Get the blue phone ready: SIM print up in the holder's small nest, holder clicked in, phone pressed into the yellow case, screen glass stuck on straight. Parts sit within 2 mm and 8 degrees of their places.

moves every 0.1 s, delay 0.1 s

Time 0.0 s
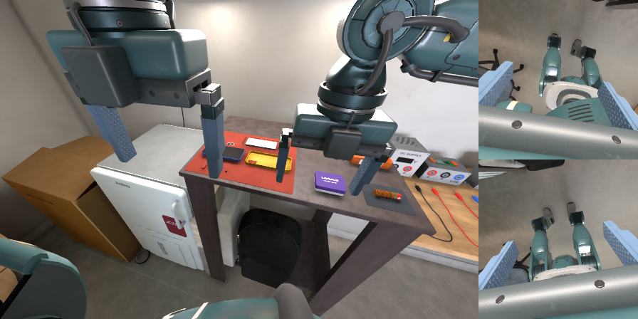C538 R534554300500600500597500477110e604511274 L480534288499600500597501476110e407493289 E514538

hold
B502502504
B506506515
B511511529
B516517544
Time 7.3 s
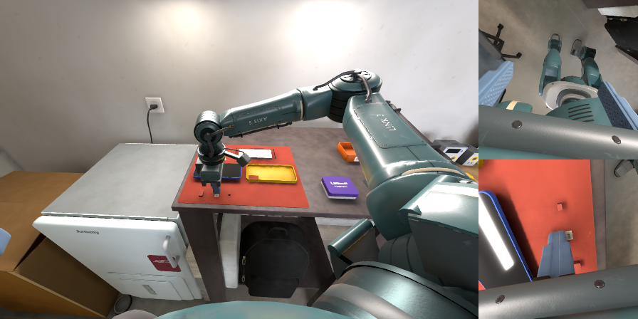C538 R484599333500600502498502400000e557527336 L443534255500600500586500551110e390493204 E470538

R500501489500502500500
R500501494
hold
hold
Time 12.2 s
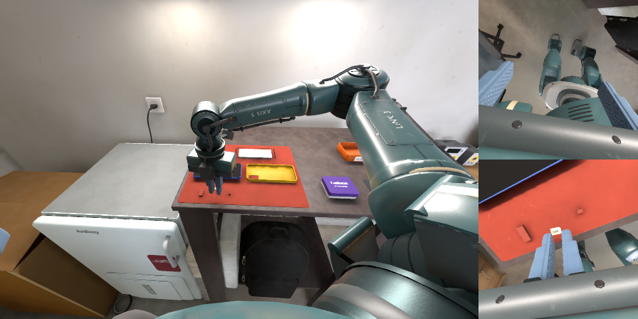C538 R484591335499600500594500467012e559526335 L443533254500600500586500551110e390493204 E470538

R505500552500536499500
R505501552501536500500
R504501552501536500500
R504500552501536500500
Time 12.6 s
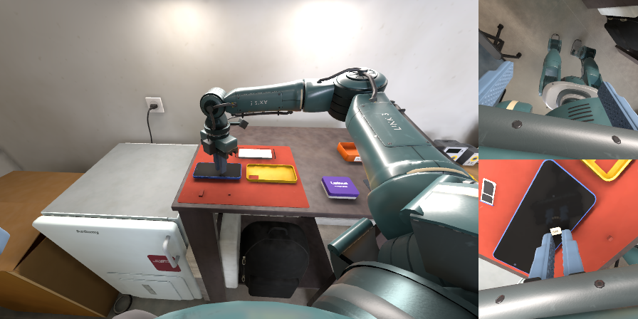C538 R486591358500600500563500423012e558528336 L443533254500600500586500551110e390493204 E470538

R504500548501533500500
R504500543501530500500e483500502
R503500531500522500500
R501500521501514500500
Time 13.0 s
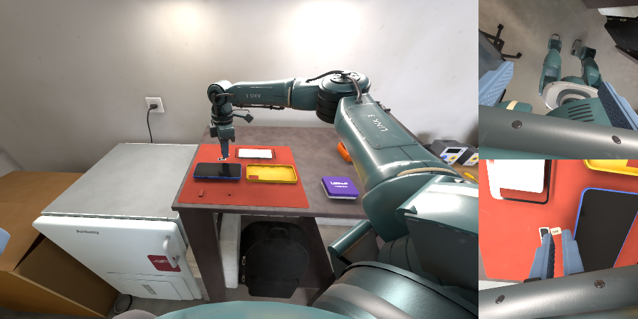C538 R487592376500600499525499403012e551529337 L443534254500600500586501551110e390493203 E470538

R500501510501507500500
R500500503
hold
hold
R492504498500500504500
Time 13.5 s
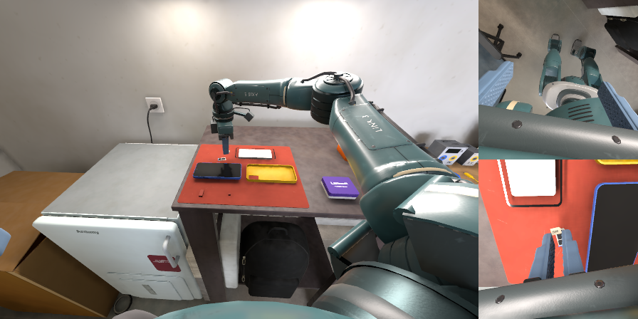C538 R487592378500600500519500402012e550529337 L443534254500600500586501551110e390493204 E470538

R485509497499500507500
R481513496498500509500
R481514496498500509500
R487512497499501506500
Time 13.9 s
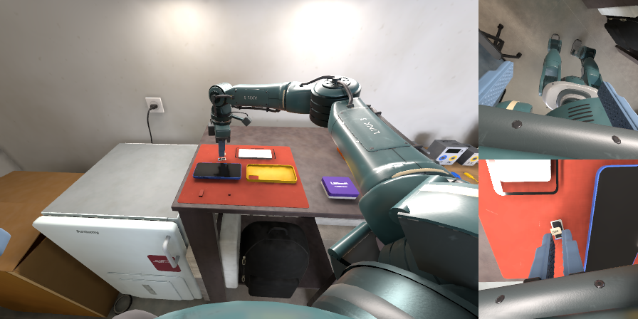C538 R481596377489599498518500402012e550533337 L443534254500600500586500551110e390493204 E470538

R494508499
R499504500500500501500
R500502500
hold
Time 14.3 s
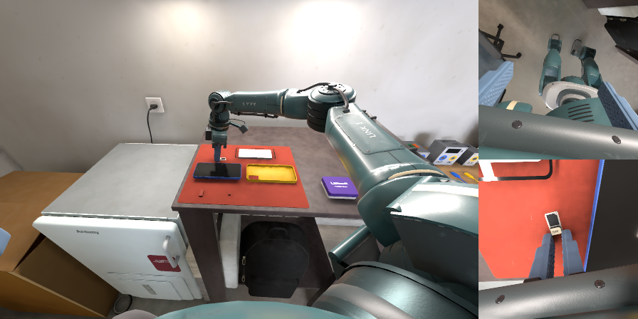C538 R479599376485599498518500402012e550534337 L443534254500600500586500551110e390493204 E470538

hold
R500500500500500500514
hold
hold
hold
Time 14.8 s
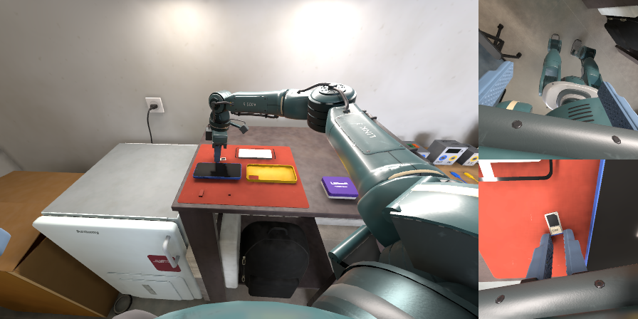C538 R478599376485599497518500402025e550534337 L443534254500600500586500551110e390493204 E470538

hold
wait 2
R500500500500500498500
R500501500501500496500
R500502500501499494500
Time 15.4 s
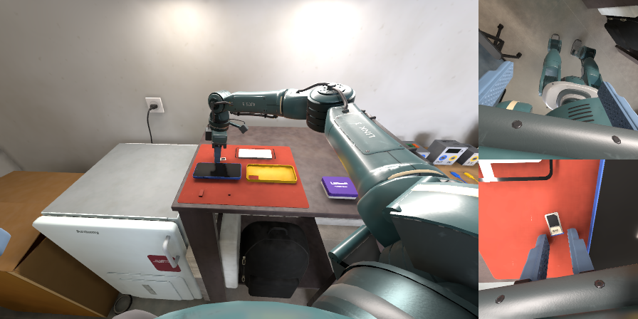C538 R479599376488599498518500402026e548534337 L443534254500600500586501551110e390493203 E470538

R500502500501499493500
R500502500501499493500
R500502500501500494500
R500502500501500496500
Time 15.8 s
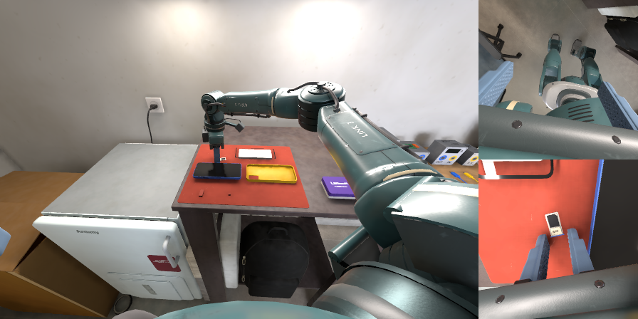C538 R479600376498600500519500402026e543533337 L443534255500600500586500551110e390493204 E470538

hold
hold
R500501500500500500490
hold
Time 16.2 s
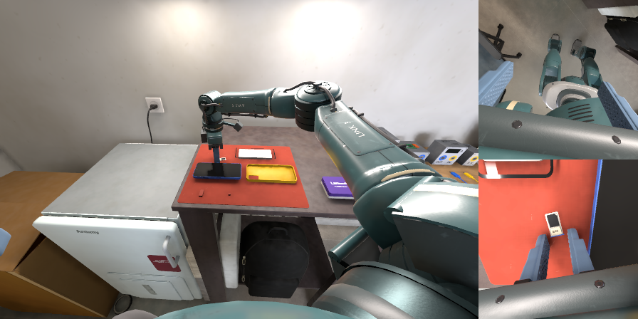C538 R479600376500600500519500402021e542533337 L443534254500600500586501551110e390493204 E470538

hold
hold
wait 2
R499492500
R499482497500497500500
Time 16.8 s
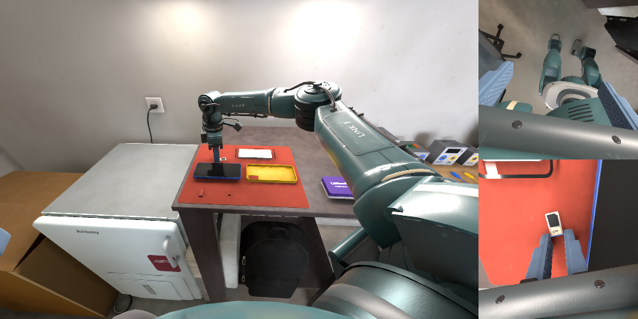C538 R479600376500600500519500402017e542533337 L443534254500600500586500551110e390493204 E470538

R499472486500486500500
R499470474500474500500
R498476463500463500500
R498484455500456500500e516487498
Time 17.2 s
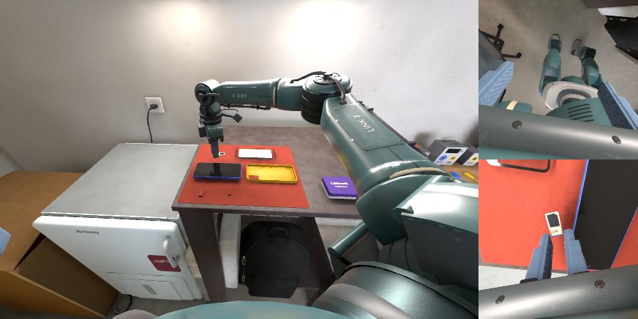C538 R478588368500600501544501410017e547527336 L443534254500600500586500551110e390493204 E470538

R498488452499453500500
R498489453499453499500
R498490456499456499500
R498491461499462500500
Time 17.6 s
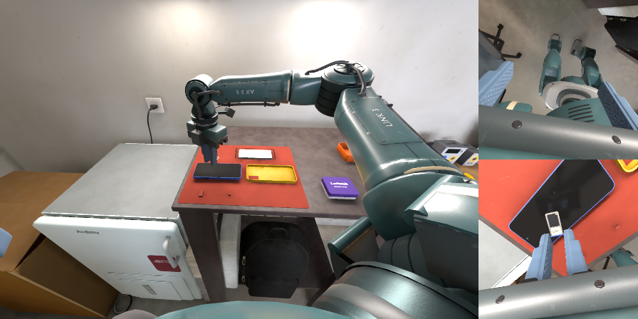C538 R478583348500600501592500460017e552524336 L443534254500600500586500551110e390493204 E470538

R499493471499471500500
R499496482500481500500
R499498491500491500500
hold
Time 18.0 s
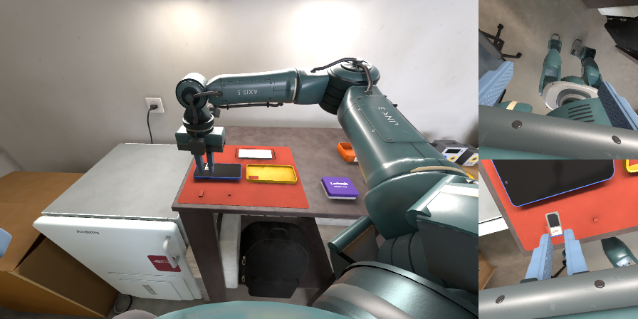C538 R477581337500600501600500497017e553523335 L443534254500600500586500551110e390493204 E470538

R500500500499500500500
hold
hold
R498507501
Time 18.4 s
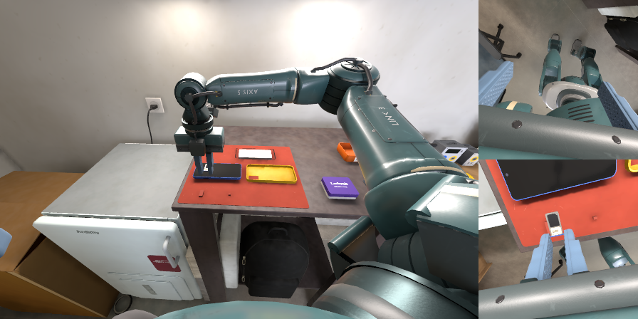C538 R477580337500600500600500498017e553523335 L443534254500600500586500551110e390493204 E470538

R495515501e495503501
R493524502501500500500e492507502
R491528503e490509502
R492527503501500500500e490510502
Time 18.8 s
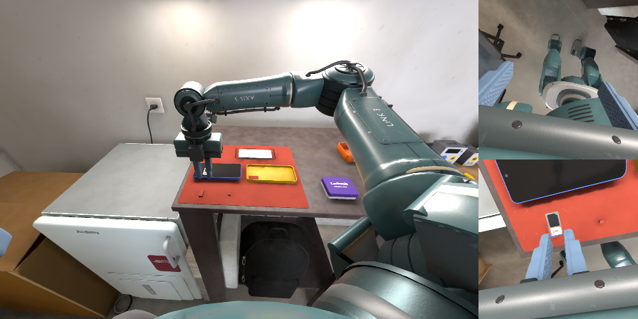C538 R475588337500600501600500498017e550526336 L443534254500600500586500551110e390493204 E470538

R494523503
R497516503
R499510503
hold
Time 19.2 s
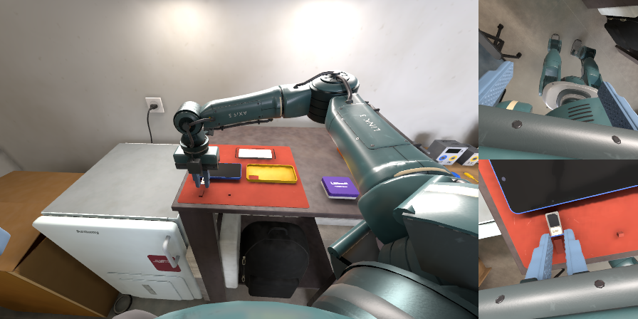C538 R473596339500600501600500498017e547529337 L443534254500600500586500551110e390493203 E470538

R500501500
R500500500
hold
hold
R500500503
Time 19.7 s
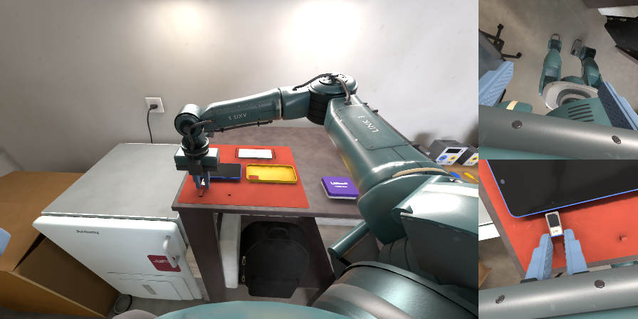C538 R473597339500600501600500498017e547529337 L443534254500600500586501551110e390493204 E470538

R500500505
R500500506
R500500506
R500500506
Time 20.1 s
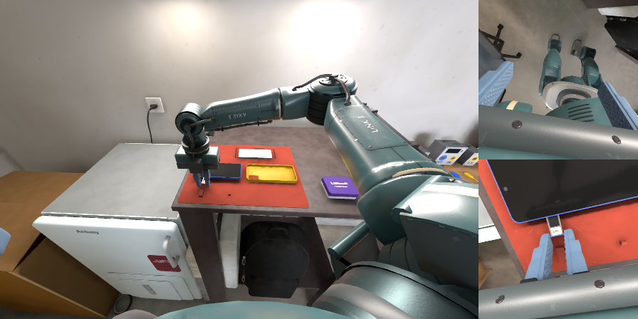C538 R473597341500600501600500498017e547530337 L443534254500600500586500551110e390493204 E470538

R500500505
R500500503
hold
hold
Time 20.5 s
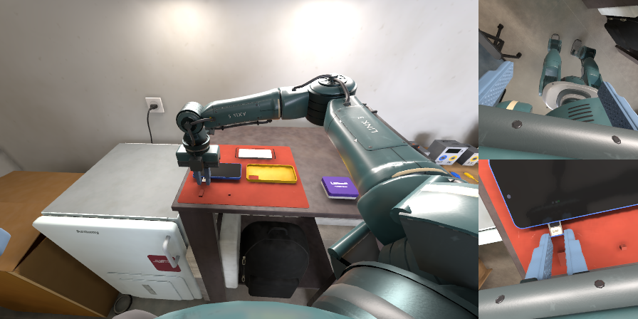C538 R473597343500600501600500498017e547530337 L443534254500600500586500551110e390493204 E470538

R500500501500500500540
R500500501500500500540
R500500500500500500540
R500500499500500500540
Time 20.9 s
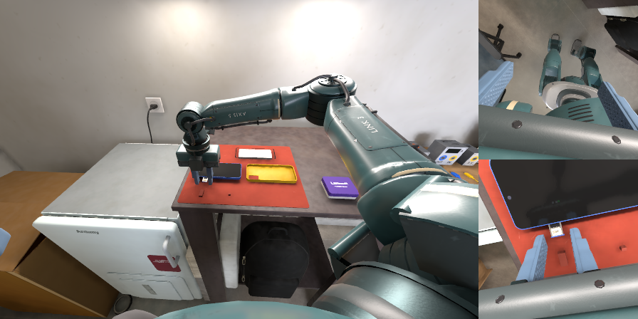C538 R473597343500600501600500498040e547530337 L443534254500600500586500551110e390493203 E470538

R500500499501500500540
R500500500501500500540
R501500500500500500540
R500500500500500500536
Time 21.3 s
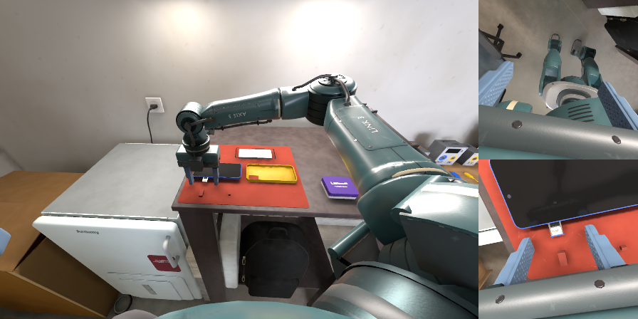C538 R473597343500600502600500498076e547530337 L443534254500600500586500551110e390493204 E470538

R500500500
hold
hold
hold
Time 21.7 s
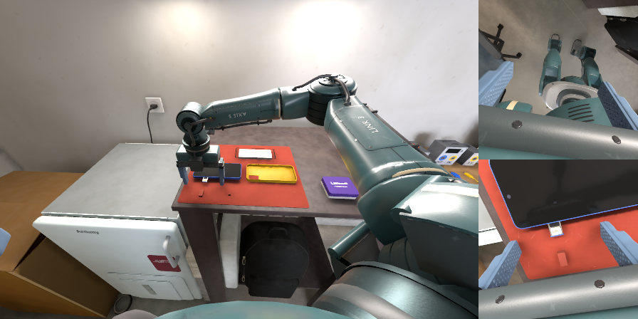C538 R473597343500600502600500498103e547530337 L443534254500600500586500551110e390493204 E470538

R500499500
R500492501499502500500
R500485502499506500500
R500487506500519500500
R500494509500532500500
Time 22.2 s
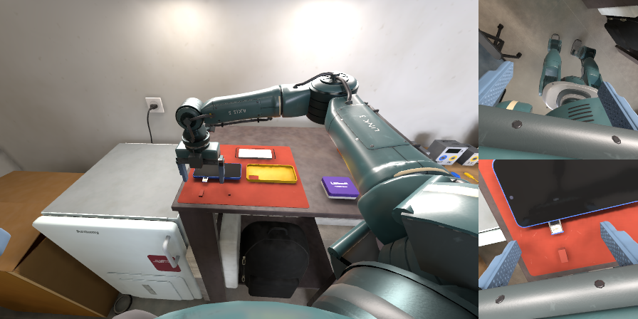C538 R473593344500600501599500484103e547528337 L443534254500600500586500551110e390493204 E470538

R501499511500540500500
R501500512500544501500
R501500512500545501500e500495499
R501500513500545501500
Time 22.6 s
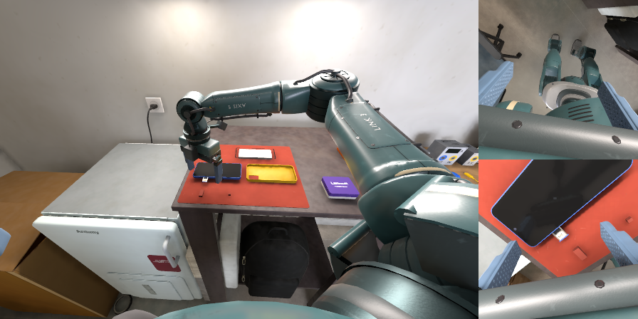C538 R473592348500600501576501435103e547527336 L443534254500600500586500551110e390493203 E470538

R500500513500545500500
R500501513499544500500
R500504511500538500500
R501508508500531500500
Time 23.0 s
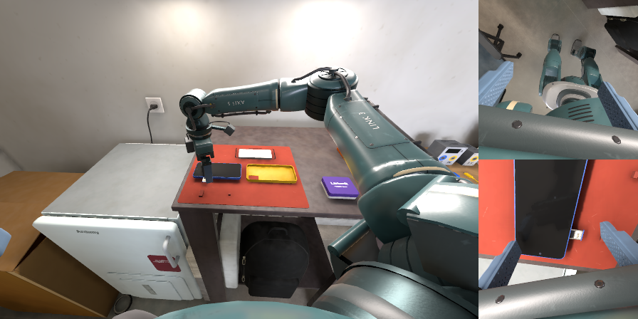C538 R473593354500600500520500402103e546527336 L443534254500600500586500551110e390493204 E470538

R501511504500518501500
R500512502
R500508501
hold
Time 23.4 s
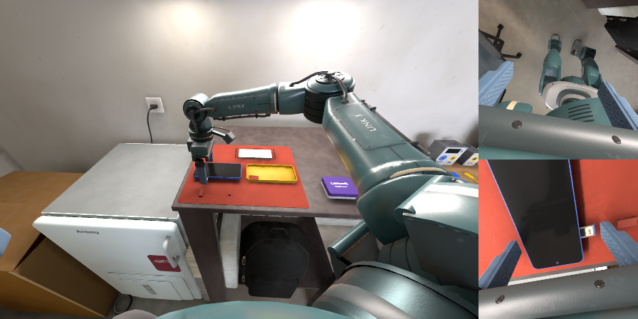C538 R473597356499600500498500400103e546529337 L443534254500600500586501551110e390493203 E470538

R500500500
hold
R500500500500500500460
R500500500500500500460
R500500500500500500460
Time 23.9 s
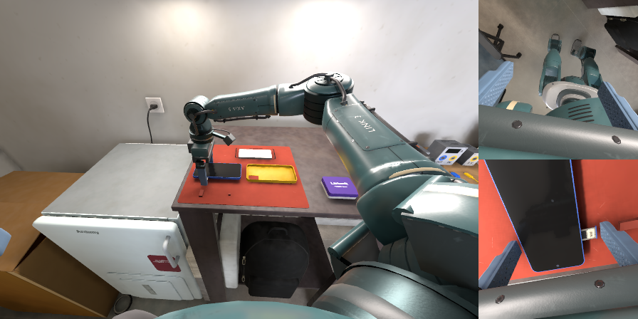C538 R473598356499600500498500400094e546529337 L443534254500600500586500551110e390493203 E470538

R500500500500500500461
hold
hold
hold
